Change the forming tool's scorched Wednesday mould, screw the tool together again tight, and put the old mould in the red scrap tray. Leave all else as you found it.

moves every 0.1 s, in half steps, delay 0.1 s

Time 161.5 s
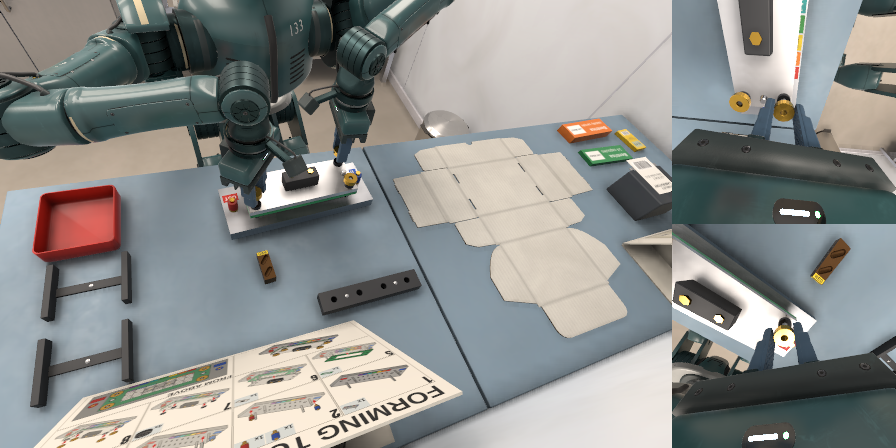C556 R478621343500600500471500404027e404582335 L517620376500600500475500597027e563545430

R500512500500480500500 L500510500500466500500
R500512500500488500500 L500510502500478500500
R500512500 L500510500
R500508500 L500508500
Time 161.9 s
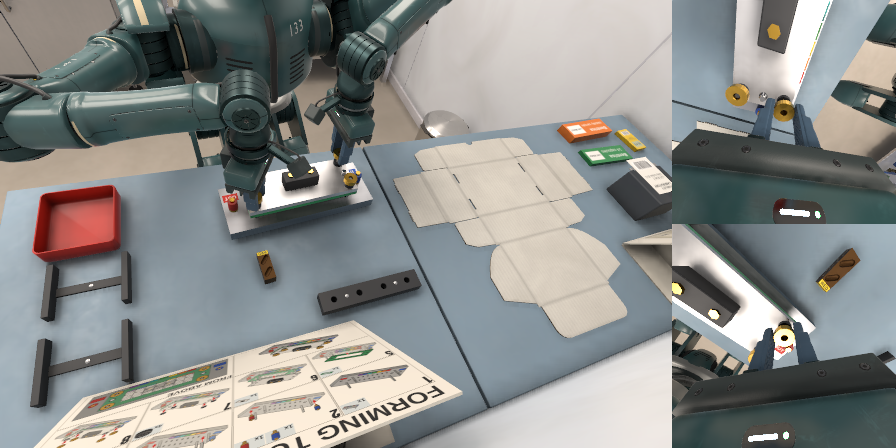C556 R478624343500600500482500402027e404583335 L517622376499600500456500590027e562544431

R500504500500500500500 L500508500
hold
hold
R500504500500504500500 L502502500500504500500
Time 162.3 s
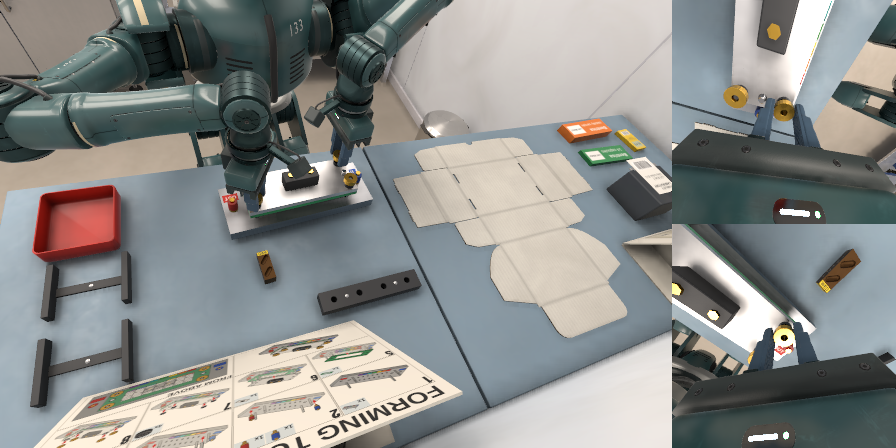C556 R478624343500600500482500402027e404583335 L517623376499600500456500590027e562544430

R500504500500516500500 L500502500500516500500
R500504500502546502500 L500502500500548500500
R500504500502580502500 L500502500500580500500
R500504500502604502500 L500502500500602500500
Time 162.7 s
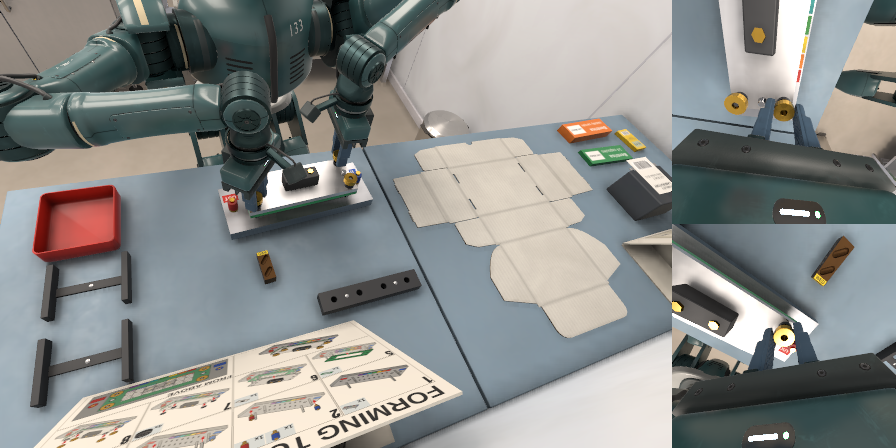C556 R478624343500600500460500408027e404583335 L517623376499600500478500598027e563545430

R500504500502616502500e494482505 L500502500500616500500
R500504502502620502500 L500502500500620500500
R500504502502622502500 L500502500500620500500e521532488
R500504502504622502500 L500502500502620500500
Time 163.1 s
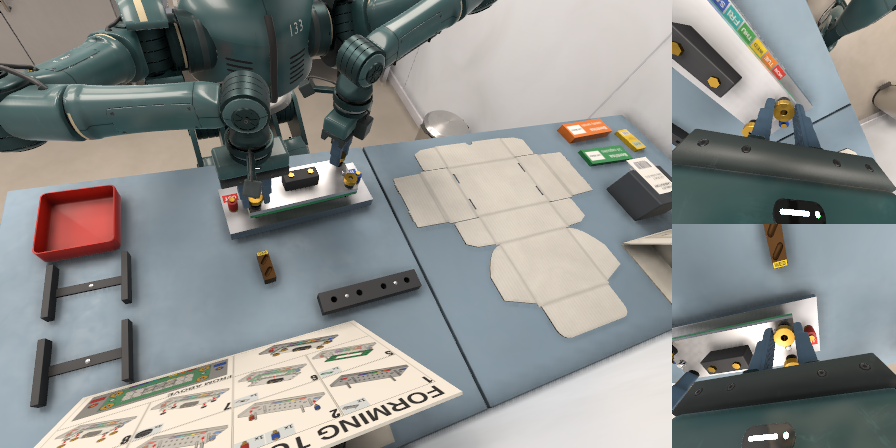C556 R478624342500600499405500468027e403580336 L517623376500600500558500581027e569553427

R500504502504622502500 L500502500502622500500
R502504504504622502500 L500502500502622502500e515532488
R502504504502622502500 L500502500502620502500
R504504502502620502500e501480506 L500502500500618500500
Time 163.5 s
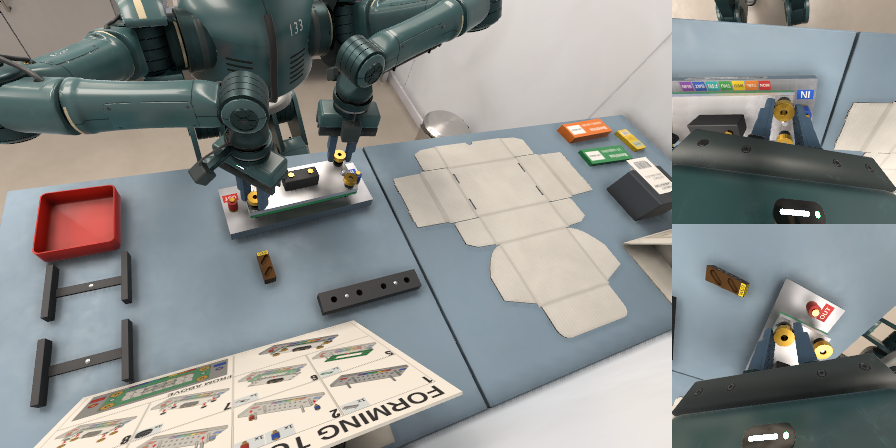C556 R477624342500600499416500555027e402577337 L517623376500600500600500505027e573560425

R504504502504620502500 L500502498500618500500
R504504502504622502500 L500502498502620502500
R504504502504622500500 L500502498502620502500e509526491
R504502500504622500500 L500502498500620502500
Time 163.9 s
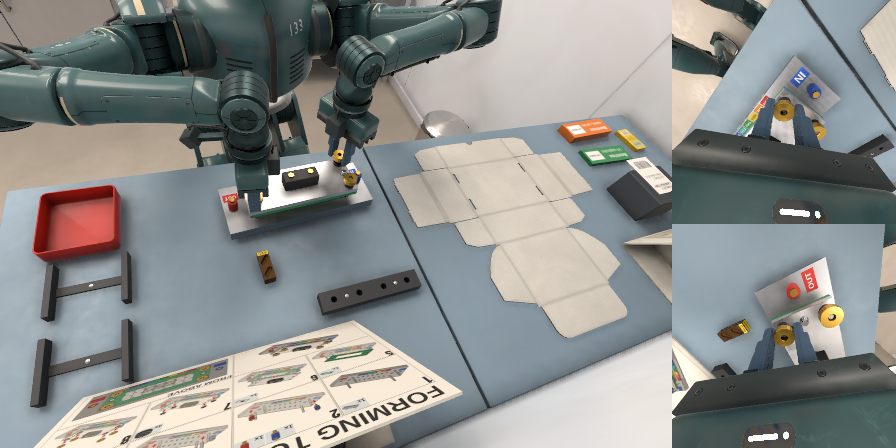C556 R477624343499600499489501599027e402574338 L517623376501600500567500426027e575566422

R504502500504620502500e501478508 L500502500500620502500
R504502500504622502500 L500502500500622502500
R504502498502622500500 L500502500502618502500e505524491
R504502498502624500500 L500502500502620500500
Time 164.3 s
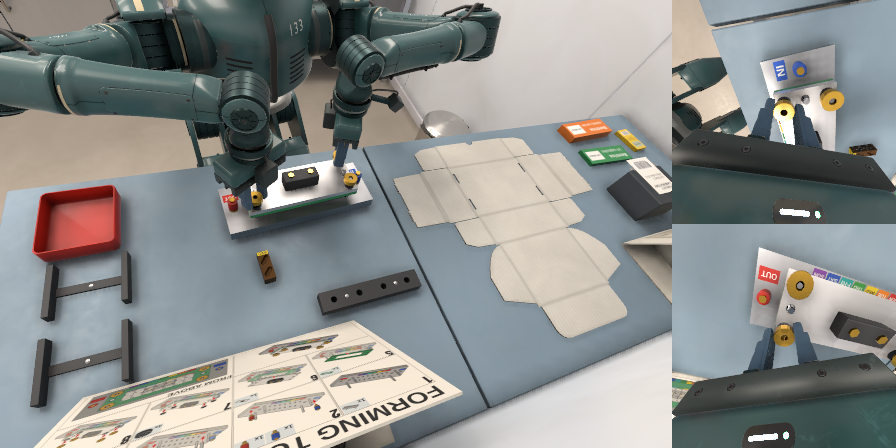C556 R477624343499600500570501572027e402569340 L517623376500600499485500401027e577572421

R504502498502622500500 L500502500502620500500
R504502498502622500500e501476512 L500502500502620500500e503522494
R502502496502622500500 L500502500502620500500
R502502496502622502500 L500502500502620500500
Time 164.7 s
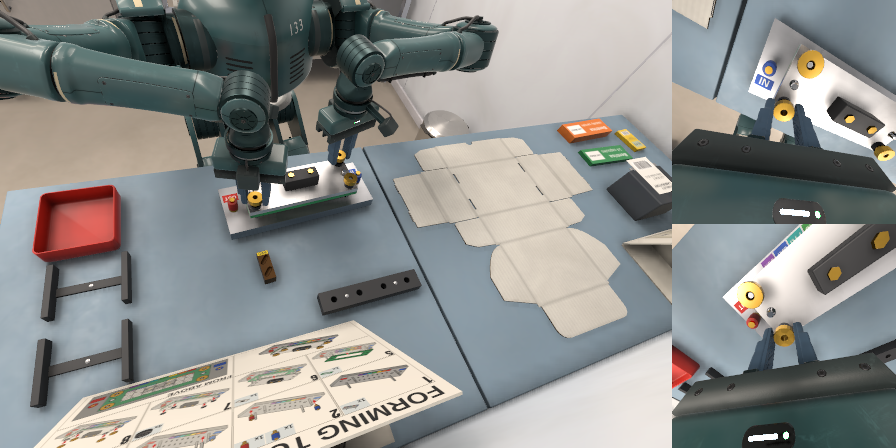C556 R477625343500600500600500490027e402565342 L517624376500600499414500449027e578577419

R502502496502620502500 L500502500502618500500
R500502498502606502500e504476514 L500502500502604500500e499514494
R500502498502586502500 L500502500502584500500
R500502498502554502500 L500502500500552498500
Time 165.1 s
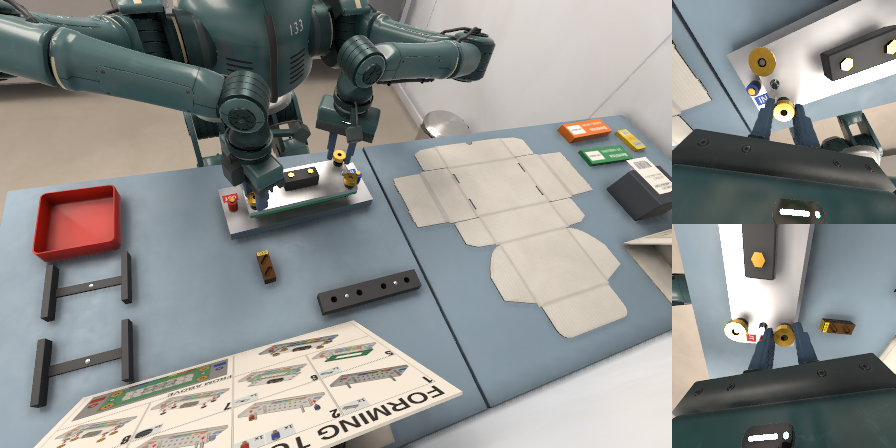C556 R478625343501600499562499421027e402560344 L517624376499600500404500528027e578582418

hold
hold
hold
R498502498502496502510 L502502500500496500510
R498502498502484502500 L502502500500484500500
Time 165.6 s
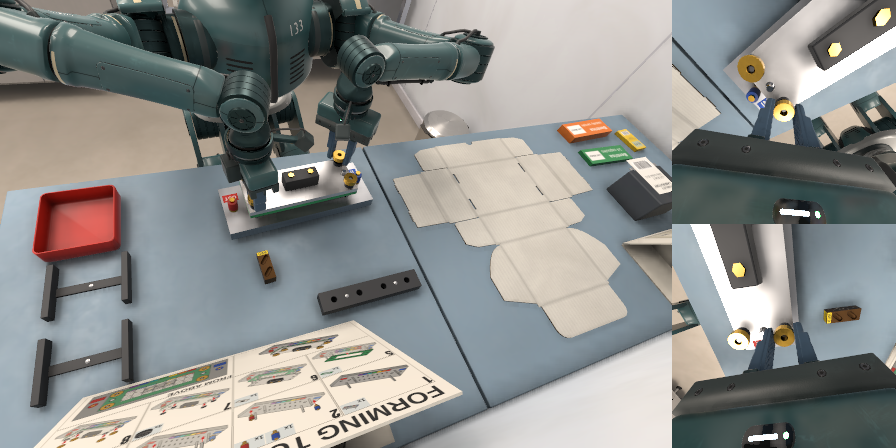C556 R478625343501600499549499413027e402558345 L517624376500600499409500542027e578582417

R500502498502454500500 L500502500500452498500
R500500500500422498500 L500498500500420498500
R500500500498398498500e499518490 L498498500500398500500e499478506
R500500500498386498500 L500500498500388500500
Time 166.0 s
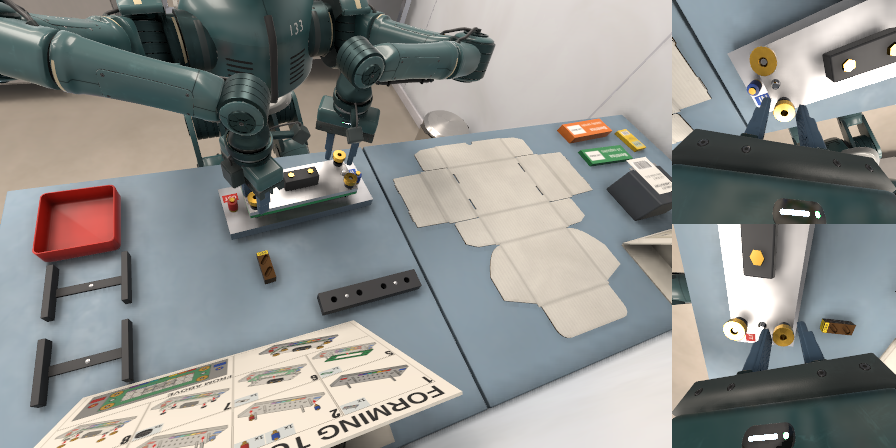C556 R477625342500600500575500433037e402561344 L517624376500600500400500509037e578581418

R500500500498380498500 L500500500500382500500
R498500500498380498500 L500500500500380500500e497476506
R500500500498382498500 L500500500500380500500
R500500500498382498500e501516492 L500498500498380500500
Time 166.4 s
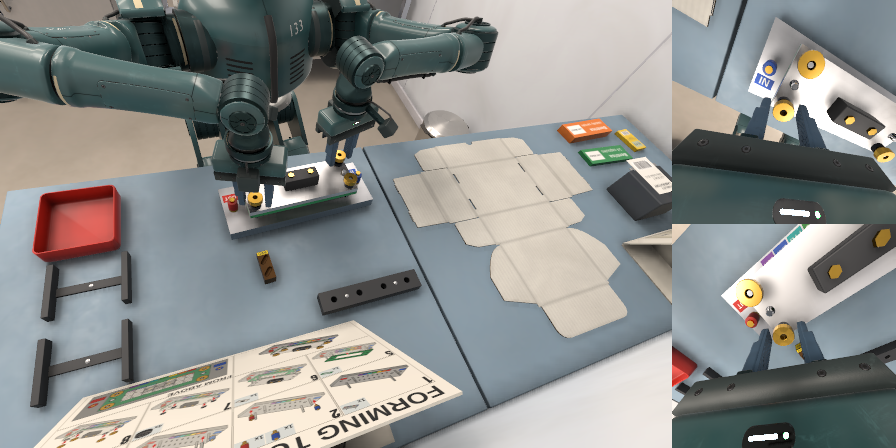C556 R477625342500600500599500514037e402566341 L517624376500600500428500431037e578576419

R500500500498382498500 L500500500500380500500
R500498500498380498500 L500500500500382500500e493472509
R500500500498380498500 L500500500500382498500
R500500500498380498500 L500498500500380500500
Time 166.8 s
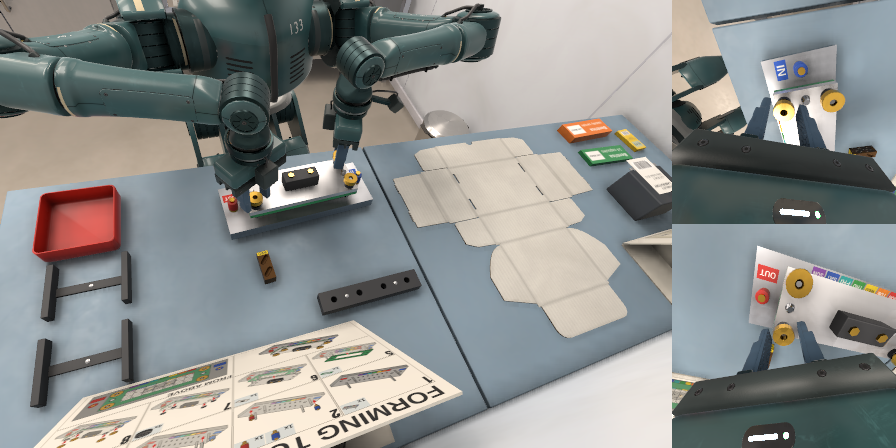C556 R478625343500600500552500585037e402570339 L517624376500600500508500400037e577571421

R500500500498382498500e499516494 L500498500498380500500
R500500500498380498500 L500500500500380500500
R500500500498380498500 L498500500500382500500e489468511
R500500500498380498500 L500500500500380498500
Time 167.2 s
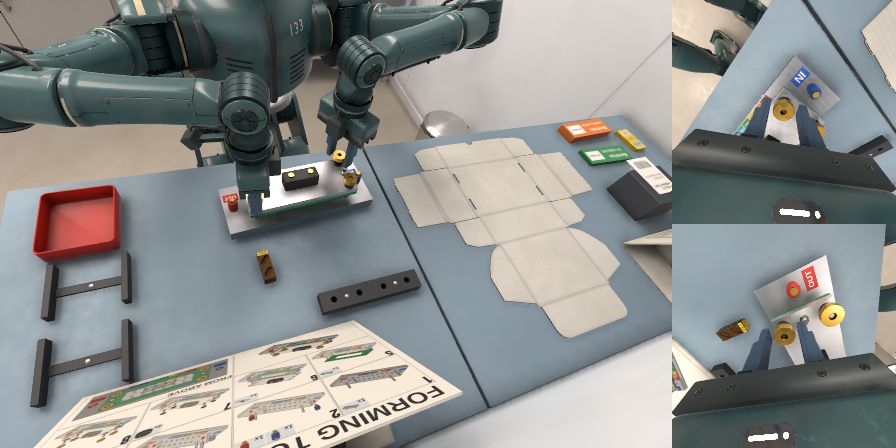C556 R478625343500600500467500594037e402574338 L517623376500600500583500444037e575566422

R500500500498382498500e502512496 L500498500500380498500
R500500500498380500500 L500500500500380500500
R500500500498380500500 L500500500498380500500
R500500500500382498500e502514496 L500500502500382500500e482466514
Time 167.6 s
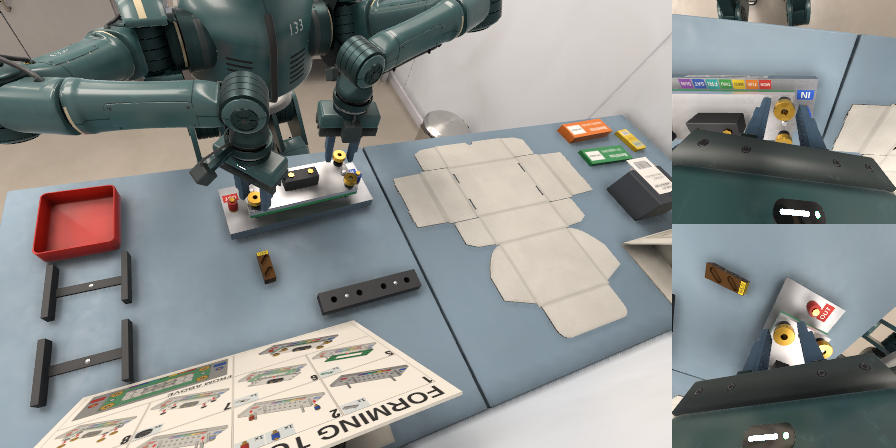C556 R478625343500600499406500533037e402578337 L517623376500600500596500529037e572559425

R498500500500382498500 L500500500500382498500
R500498500498380498500 L500498500500380498500
R500500500498380498500 L500498500500380500500
R500500500498382498500e504510498 L500500500500382500500
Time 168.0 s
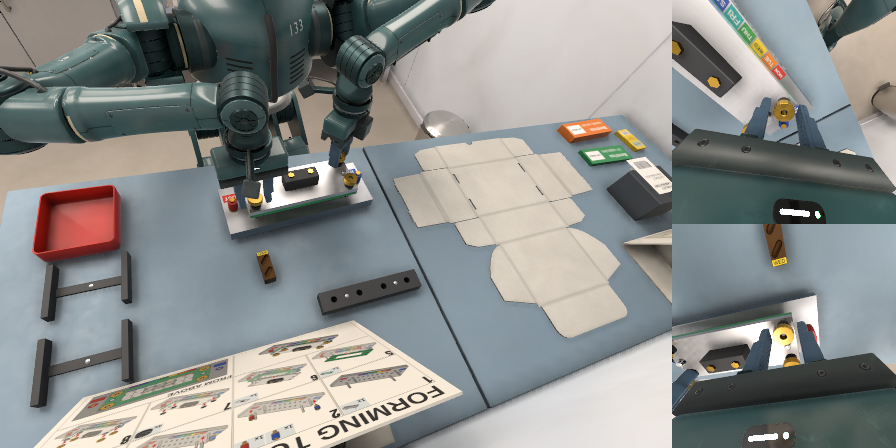C556 R478624343500600500414500449037e403581336 L517623376500600500538500592037e568551427

R500500500498396498500 L500500500500396500500
R500500500498414500478 L500500500500414500479
R500500500500454500500 L500500500500454500500
R500500500500496500500 L500500500500498500500
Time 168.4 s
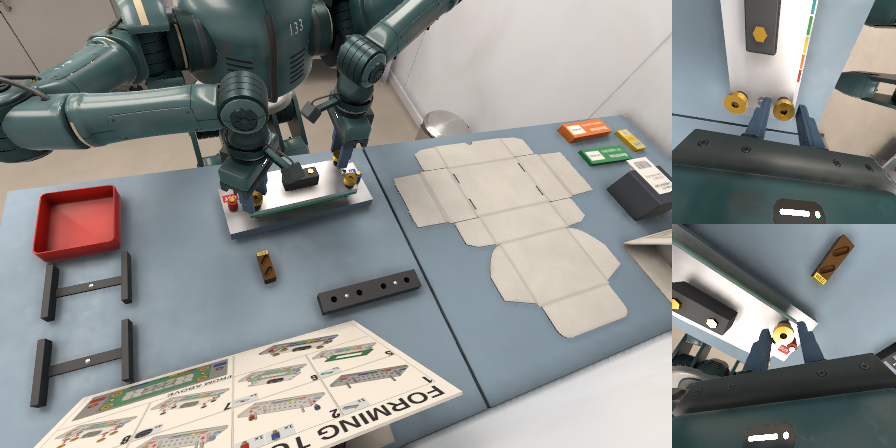C556 R478624343500600500474500403037e403584335 L517623376499600500463500593031e564545430

R500500500500544500500 L500500500500544500500
R502500500500580502500e498486502 L500500500500580500500e517520494
R500500500502602502500 L500500500500602500500
R500500500502614502500 L500500500500614500500
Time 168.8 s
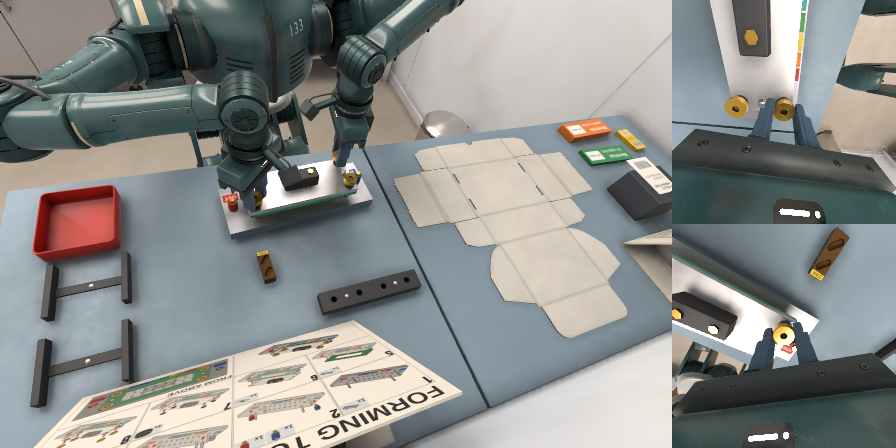C556 R478624343500600500451500413027e403583335 L517623376500600500488500599026e565547429

R500500498502618502500e496484504 L500500500500618500500
R500500498502618502500 L500500500500618500500
R500500498502620502500 L500500500500620502500
R500500498502620502500e496482504 L500500500502620502500e515528490
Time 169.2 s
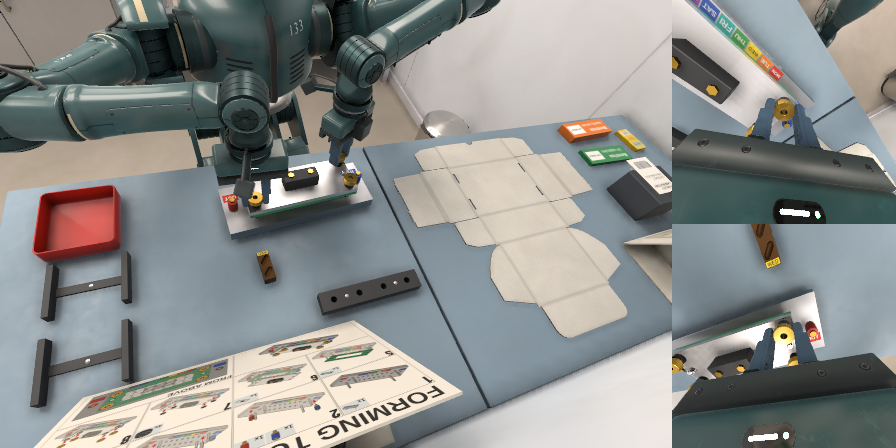C556 R478624343500600500402500480026e403580336 L517623376500600500567500574026e570555426

R500500498502620502500 L500500500502620500500
R500500498502622502500 L500500500500620500500
R500500498502620502500 L500500500500620502500
R500500500502620504500e501478506 L500500500500620502500
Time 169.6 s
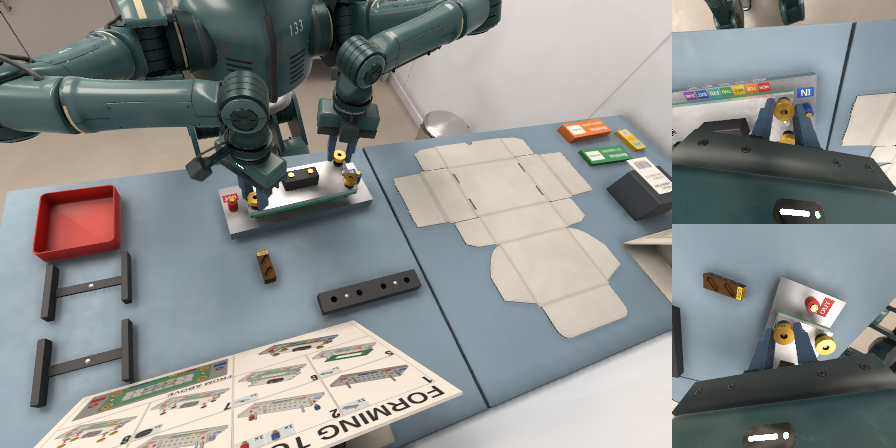C556 R478624343500600500423501564026e402577337 L517623376500600500600500494026e574562424

R500500500502622504500 L500500500500620500500
R500500500504620502500 L500500500502620500500e507522491
R500500500504618502500 L500498500502620502500
R500500500504620502500e501480508 L500498500502620500500
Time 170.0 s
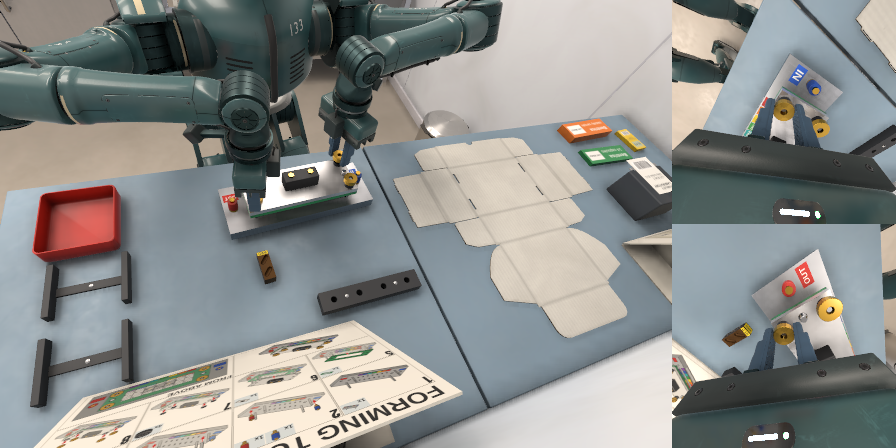C556 R478625343500600499501501600026e402573339 L517624376501600500558500419026e576568422

R500500500504620502500 L500498500502620500500
R500500500504618502500 L500498500502618500500e505522493
R500500500504618502500 L500498500502618502500
R500500500504620500500e499478510 L500498500502620500500
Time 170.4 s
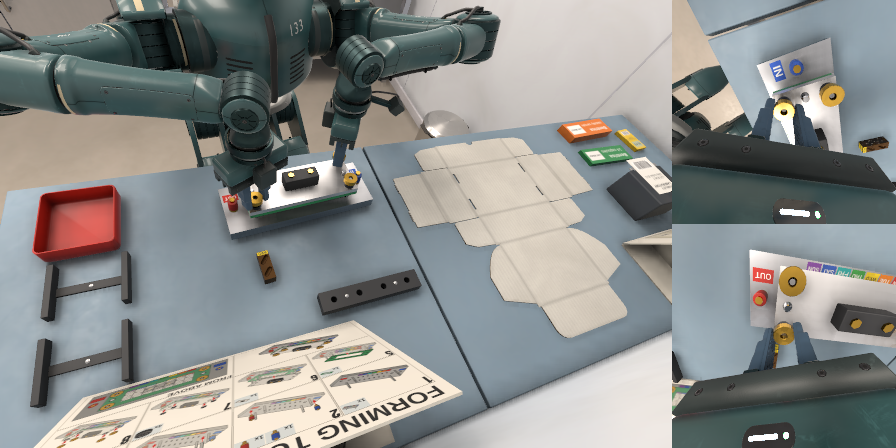C556 R477625342499600499578501563026e402568340 L517624376501600499474500403026e577573420

R500500500502620500500 L500498498502620500500
R500500500502620502500 L500498498500620500500e501518494
R502500500504620502500 L500498498500618500500
R502500502504618502500 L500498498500616500500
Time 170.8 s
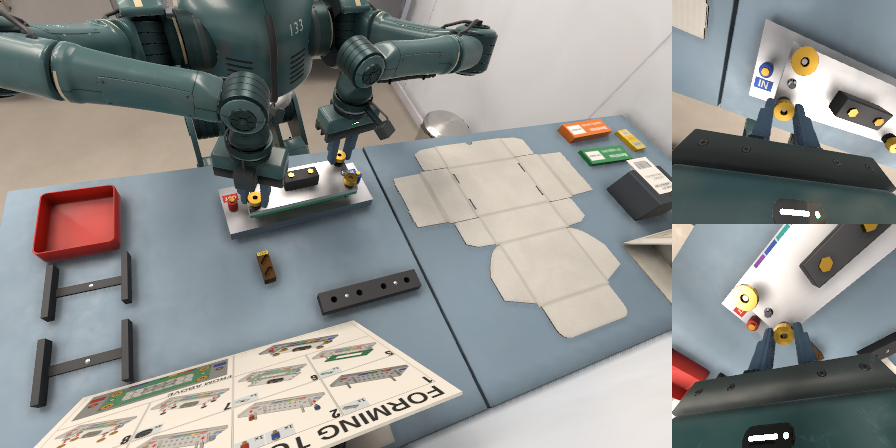C556 R477625342500600500598500479026e402564342 L517624376500600500409500459026e578579418

R502500500502604502500e504474514 L500498498500606500500
R502500500502584502500 L500498498500586500500
R502500500502552502500 L500498498500552500500
hold
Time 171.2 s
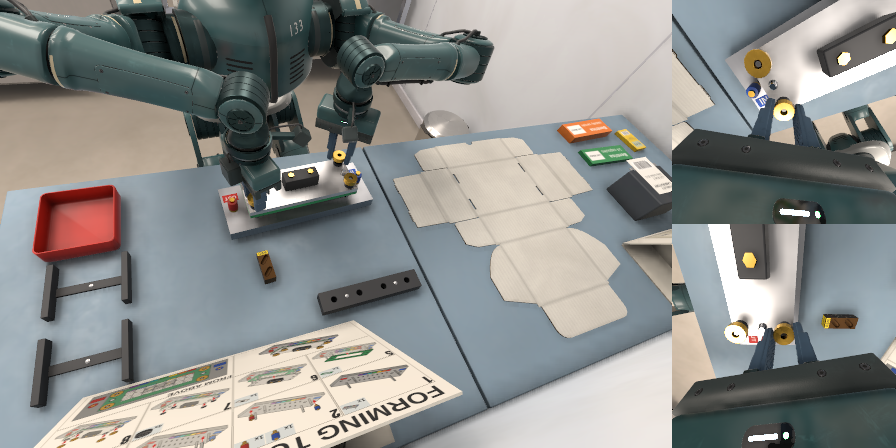C556 R477625342500600500556499417026e402559345 L517624376500600500406500534026e578583417

hold
hold
R502500500502494500510 L500498498500494500510
R502500500502484500500 L500498498500484500500
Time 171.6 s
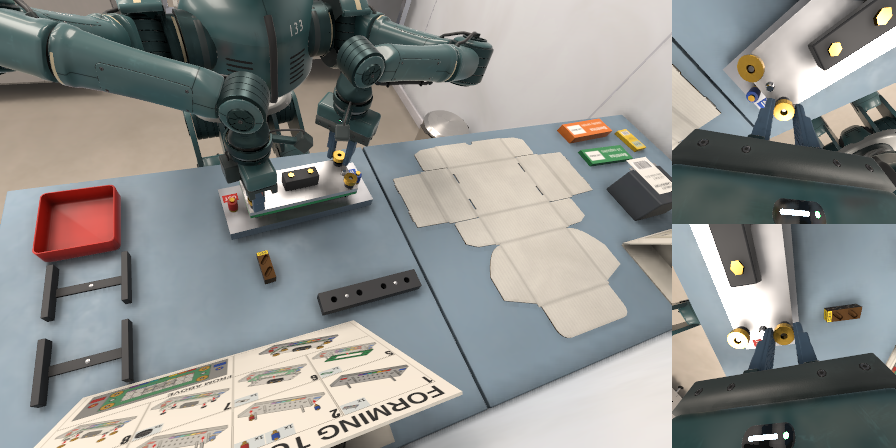C556 R477625342500600500548499413026e402558345 L517624376500600500409500541026e578584417

R502500500500452500500 L500498498500452500500e501482506
R500500500498420500500 L500502500500420500500
R498500500498396498500 L500500502500398500500
R498502500500384498500 L500500502500386500500
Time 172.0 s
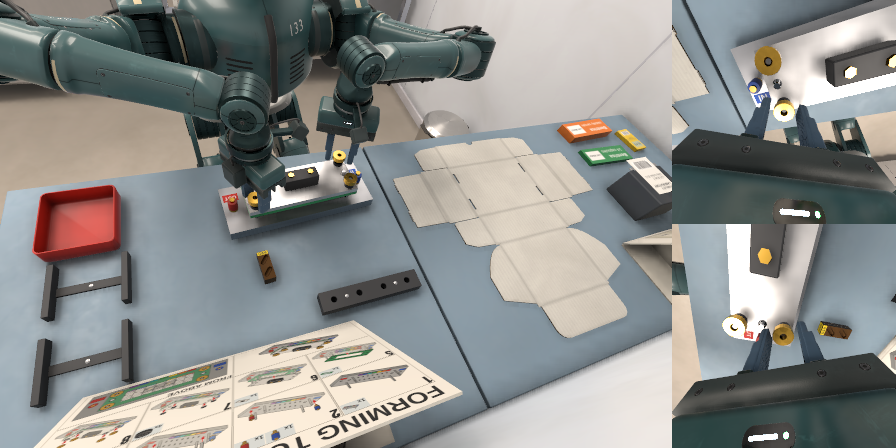C556 R478625342500600500581500441036e402561344 L517624376500600500400500500036e578581418

R498500500498382498500e499520490 L500500500500382500500e499476508
R500500500498382498500 L500500500500380500500
R500500500498382498500 L500500502500380500500
R500500500498380498500 L500502500500380500500
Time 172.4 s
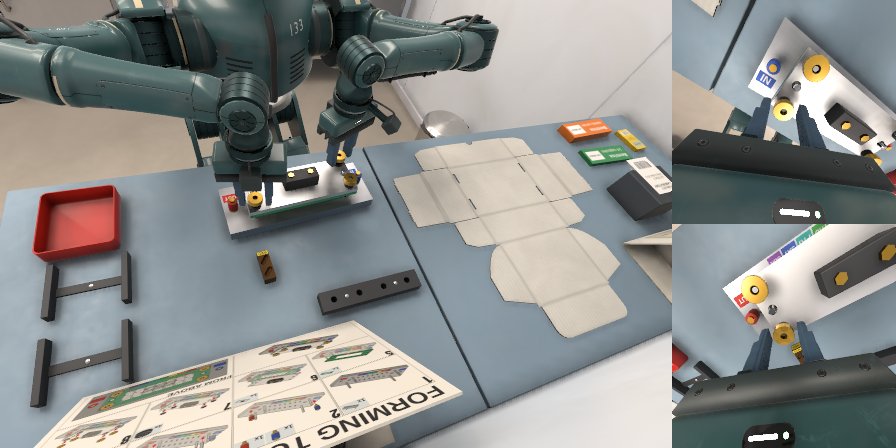C556 R477625343500600500597500524036e402566341 L517623376500600500436500423036e578576419

R500500500498378498500e501516494 L500500500500380500500e495472509
R500500500498380498500 L500500500500380498500
R500500500498380498500 L500500500500380498500
R500500500498380498500 L500500500500380500500
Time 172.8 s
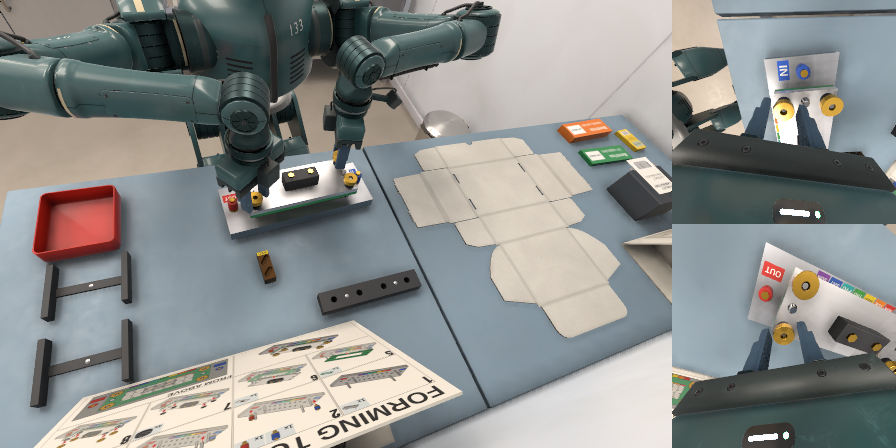C556 R477625343500600500542500591036e402570340 L517624376501600500519500402036e577571421

R500500500498380498500e501516494 L500500500498380500500e493470511
R500500500498382498500 L500500500498380500500
R500500500498380498500 L498500502500380500500
R500500500498380498500e502516496 L500500500500380500500e487470510
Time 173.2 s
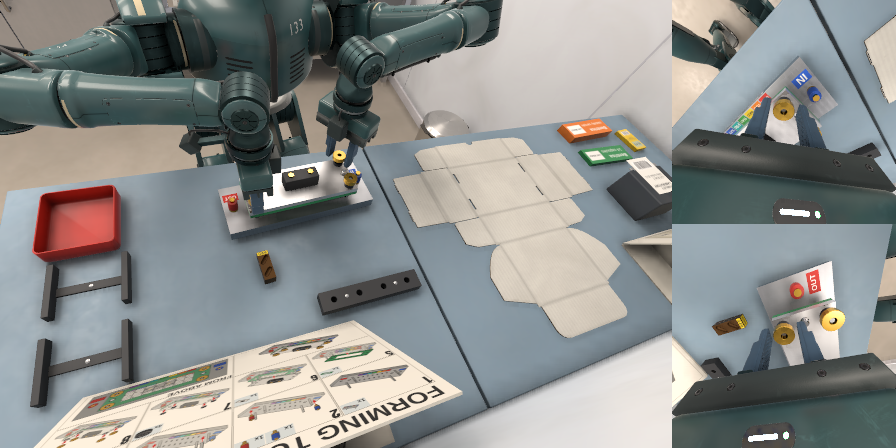C556 R478625343500600500457500590036e402574338 L517624376500600500588500453036e575566423

R500500500498380498500 L500500500500380500500
R500500500498380498500 L500498500500380500500
R500502500498378500500e502514496 L500500500500380500500
R500500500498380498500 L500500500500380498500e481464512
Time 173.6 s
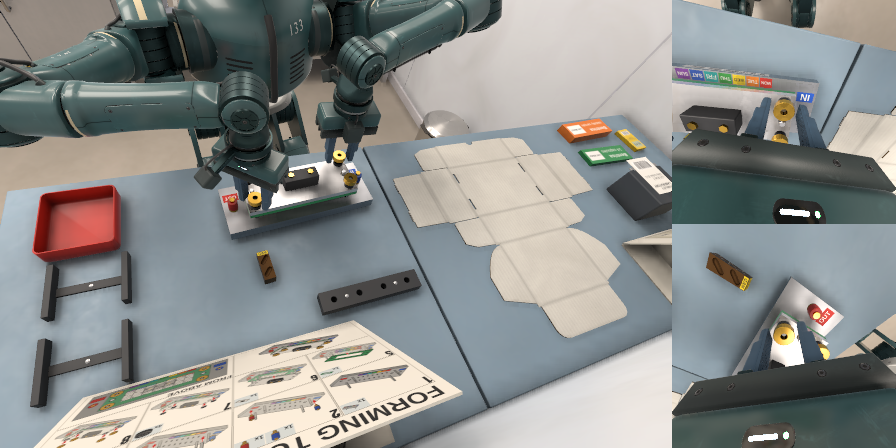C556 R478625343500600500403500523036e402578337 L517624376499600500592500539036e573560425

R500500500500380498500 L500500500500380498500
R500500500500380498500 L500500500500380500500
R500500500498380500500e504514496 L500500500500378500500
R500500500498382498500 L500500500500382498500
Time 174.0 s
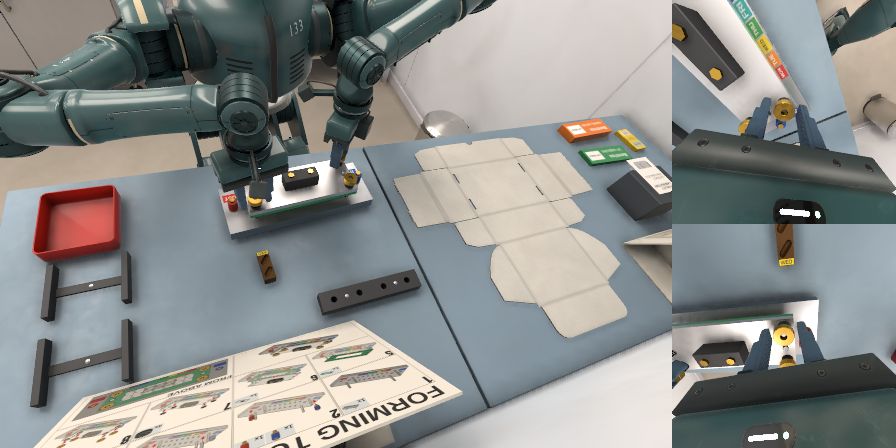C556 R478625343501600500421501439036e403582336 L517624376499600500527500596036e569553427

R500500500498396498500 L500500500500396498500e471464513
R500502500498416498479 L500500500500416500479
R500500500500454500500 L500498500500456500500
R500500500500496500500e500490502 L500498500500496500500
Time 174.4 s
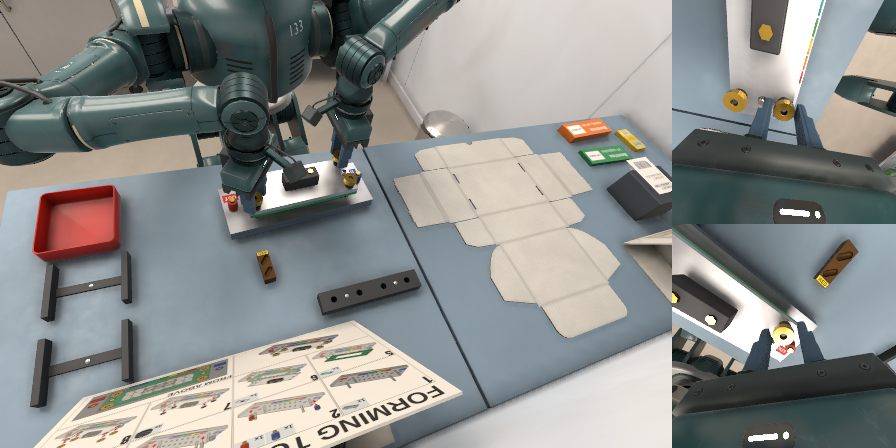C556 R478625343501600500479500402036e403585335 L517624376500600500459500591028e563546429

R500500500500544500500 L500500500500544500500
R500500500500580502500 L500500500500580500500
R500500500502602502500 L500500500500604502500
R500500500502614502500 L500500500500614502500
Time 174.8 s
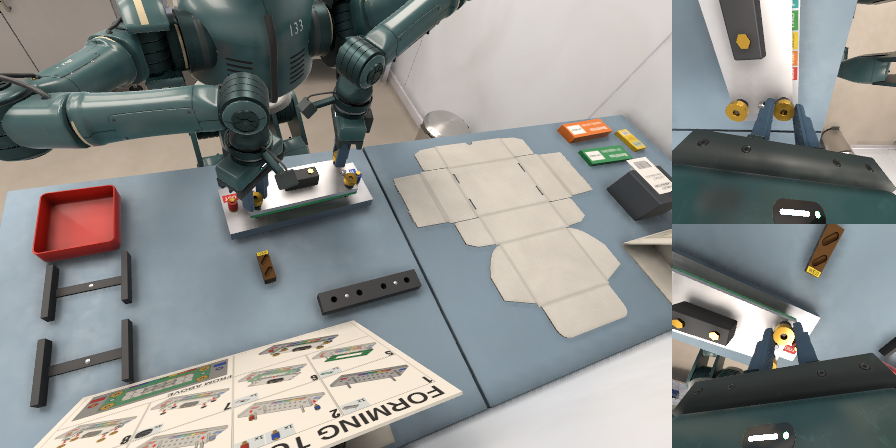C556 R478625343500600500443500418027e403583335 L517624376500600500497500600027e565548429

R500500500502620502500e496482504 L500500500500618502500
R500500500502618502500 L500500500500618500500
R500500500502620502500 L500500500500620500500e517530490
R500500500502622502500 L500500500502622502500
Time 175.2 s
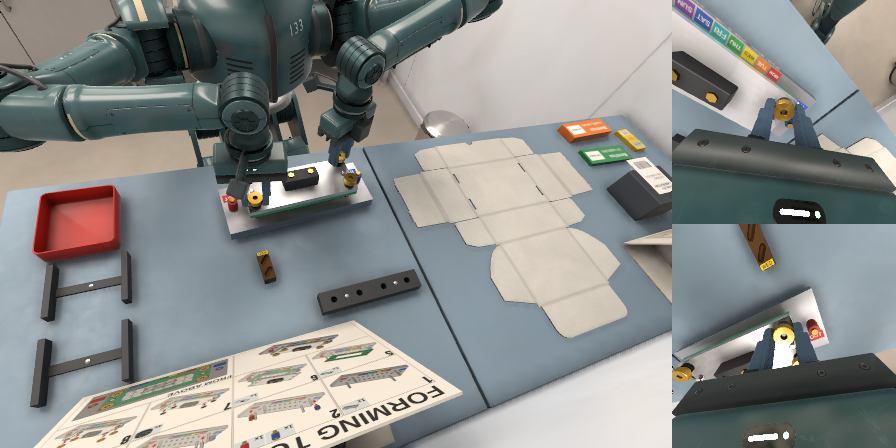C556 R478625343500600500400500490027e402580336 L517624376500600500575500566027e571556426

R500500500502620502500 L500500500502622500500
R500500500502618502500e499480506 L500500500500618500500e511526491
R500500500502620504500 L500500500500620500500
R500500500504620504500 L500500500500620500500
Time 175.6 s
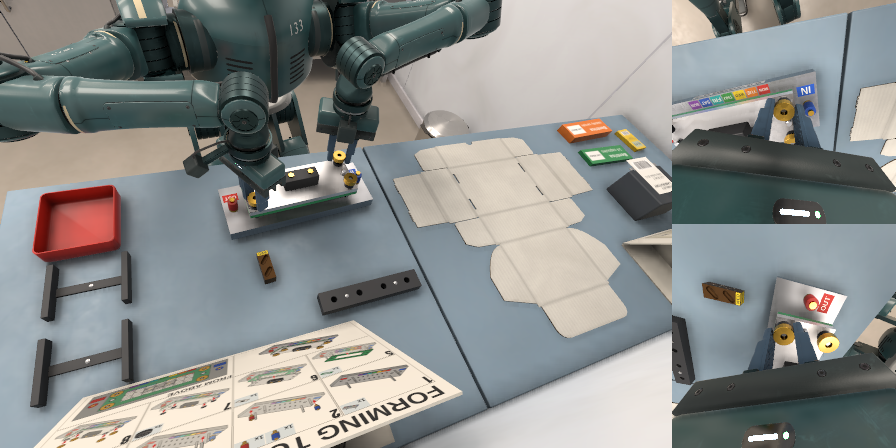C556 R478625343501600499430501572027e402577337 L517624376500600500599500484027e574562424

R500500500504620502500 L500500500500620500500
R500500500504620502500e499480506 L500498500502620500500e507524491
R500500500504620502500 L500498500502618500500
R500500500504620502500 L500498500502618500500
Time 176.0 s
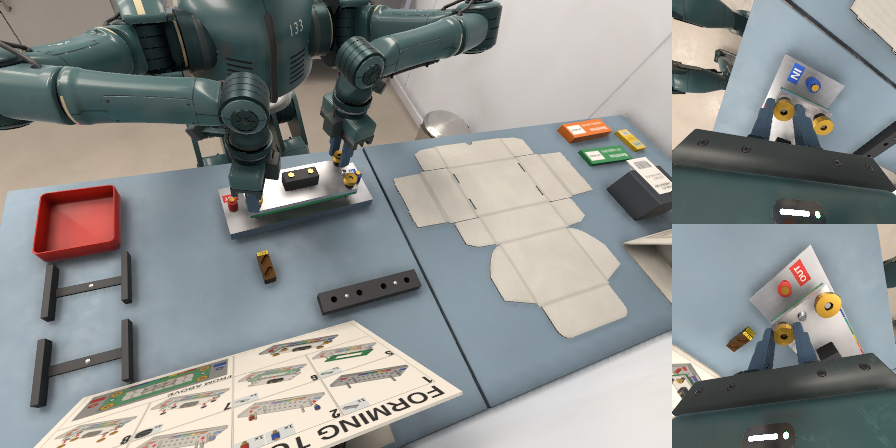C556 R477625343500600499512501599027e402573338 L517624376501600500549500413027e576568422

R500500500504620502500 L500498500502620502500e505522493
R500500500504620502500 L500498500502620502500
R500500500504618500500e499476510 L500498500502620500500
R500500500504618500500 L500498500502620500500
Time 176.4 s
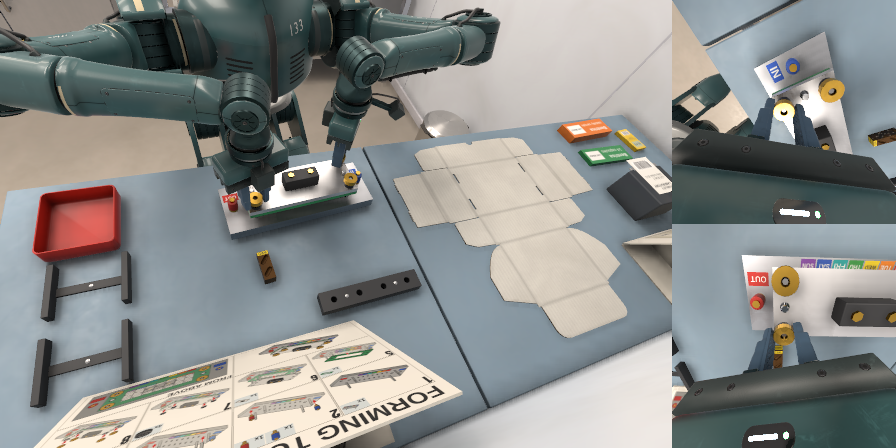C556 R477625343499600499585501553027e402569340 L517624376500600499463500407027e577574420

R500500500504620500500 L500498500502620500500
R500500500502620502500 L500498500502620500500e501518494
R502500500502620502500 L500498498502620500500
R502500500502616502500e504472514 L500498498502616500500
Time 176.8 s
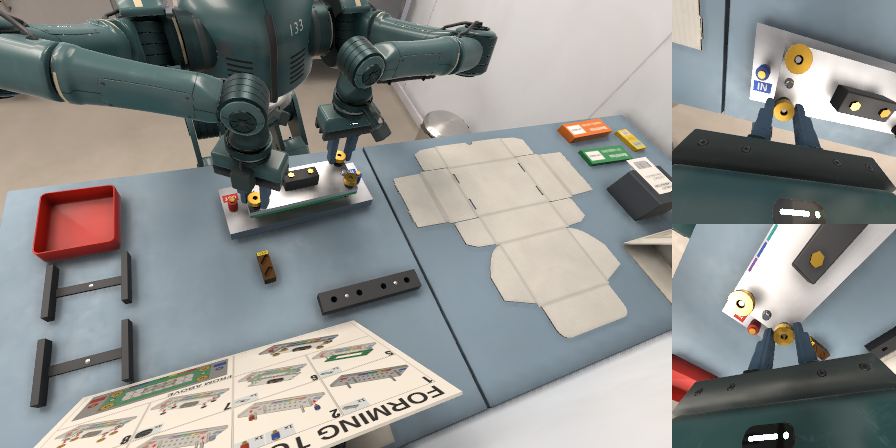C556 R477625342500600500595500468027e402564342 L517624376500600499404500470027e578579418

R502500500502604502500 L500498498500604500500
R502500500502586502500 L500498498500586500500
R502498500502550502500 L500498498500550500500
R502498500502518502500
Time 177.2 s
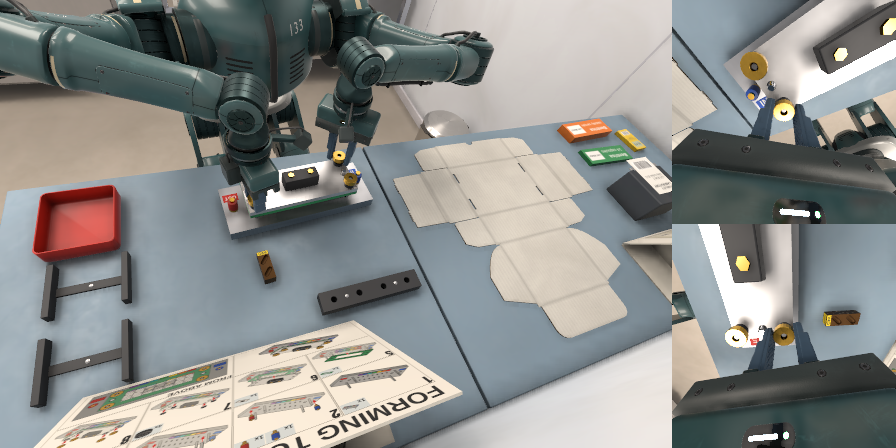C556 R477625342500600499551499414027e402559345 L517624376500600500408500539027e578583417

hold
L500498498500500500500
hold
R502498500502498500510 L500498498500498500510
R502498500502494500509 L500498498500494500509
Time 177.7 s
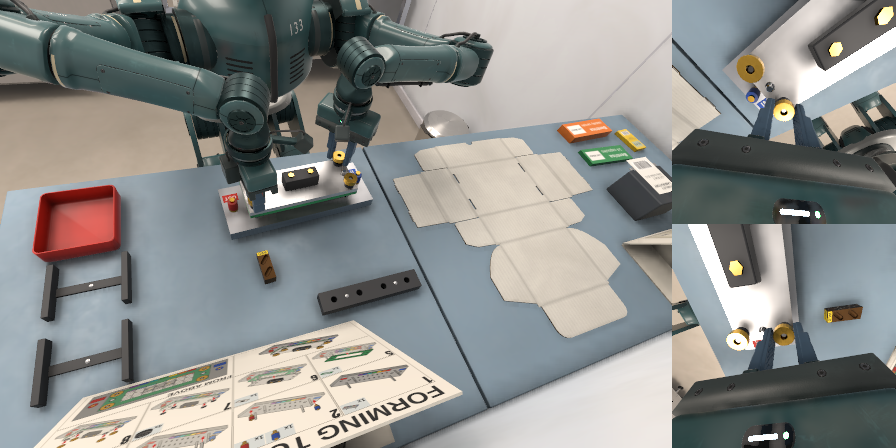C556 R477625342500600499548499412027e402559345 L517624376500600500409500542027e578584417

R500500500502484500500 L500500500500484500500
R498502502500452500500 L500502502500454500500
R498500500498420500500 L500502502500420500500e499480506
R500500500498396500500 L500500500500396500500
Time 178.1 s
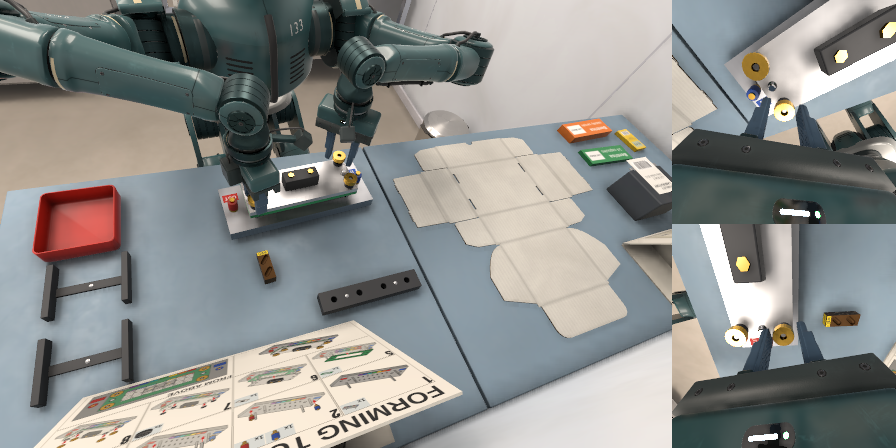C556 R477625342500600500562500421036e402560344 L517624376500600500404500527037e578583417

R500500500498386498500 L500500500500386500500
R500500500500380498500e497522490 L500500500500382500500
R500500500498380498500 L500500500500380500500e497474508
R500500500498380498500 L500500500500380500500
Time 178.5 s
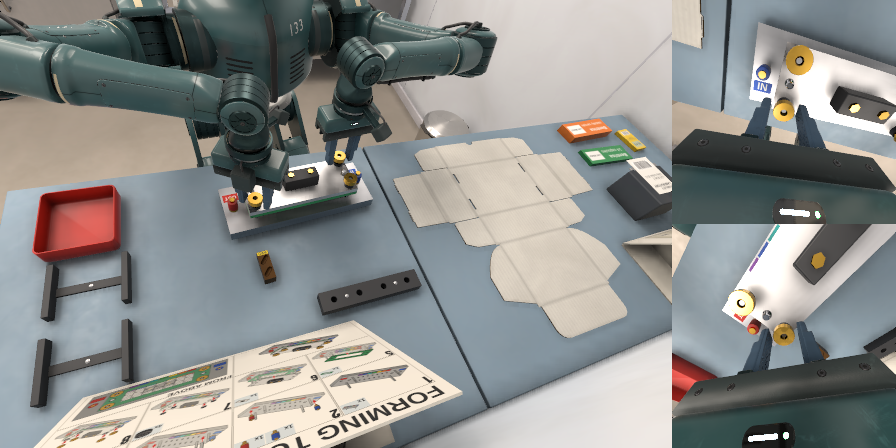C556 R477625343500600500600500491036e402565342 L517624376500600500414500448036e578579418

R500500500498380498500 L500500500500380500500
R500500498498382498500 L500500500500380500500
R500500500498382498500e499516494 L500498500500382500500e495472509
R500500500498380498500 L500500502500380500500
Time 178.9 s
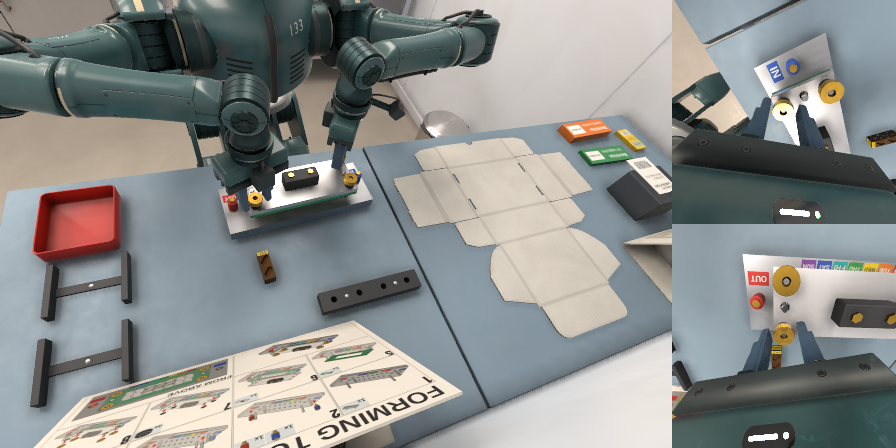C556 R478625343500600500570500572036e402570339 L517624376500600500486500401036e577574420

R500500500498382498500 L500500500500382498500
R500500500498382498500e501516494 L500500500500382500500e491472509
R500500500498380498500 L500500500500380500500
R500500500498380498500 L500500502500380500500
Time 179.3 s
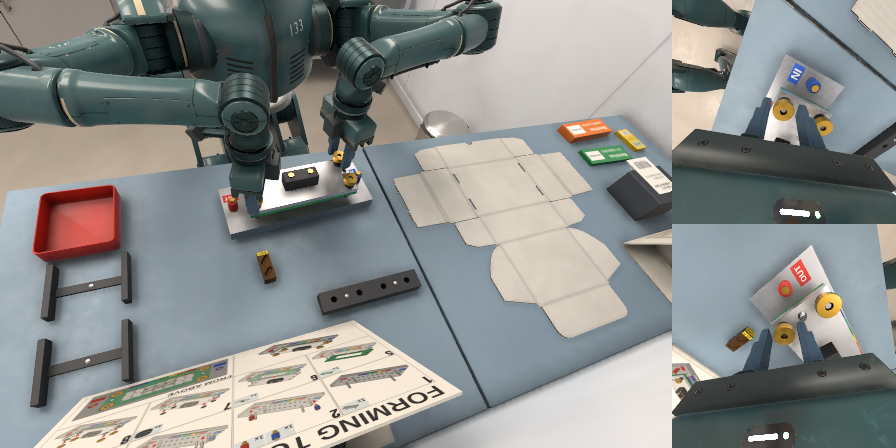C556 R478625342500600500489500599036e402574338 L517624376500600500568500427036e576568422

R500500500498382500500e502512496 L500500500500382498500
R500500500498380500500 L498500500500380498500
R500500500500380498500 L500500500498380500500e485466512
R500502500500380498500 L500500500498380500500
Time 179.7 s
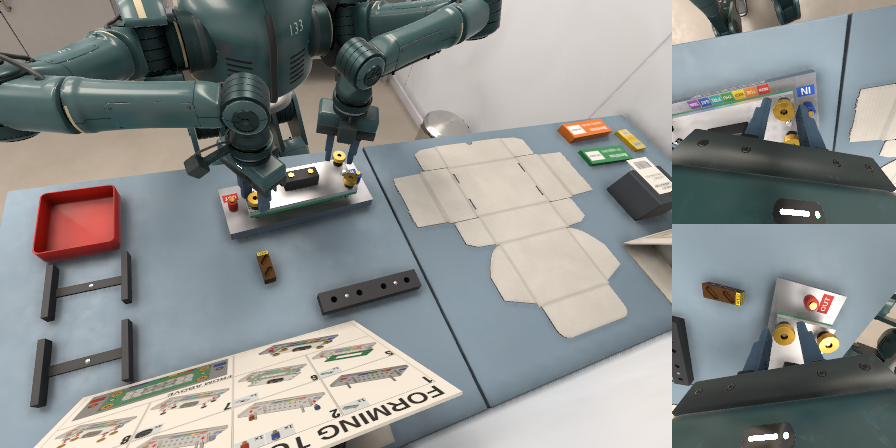C556 R478625343500600499416500554036e402577337 L517624376500600501600500507036e574562424

R500500500498380498500 L500498500500382500500
R500500500498382498500e504510498 L500500500500382500500
R500500500498380498500 L500500500500380500500
R500500500498380498500 L500500500500380498500e475462513
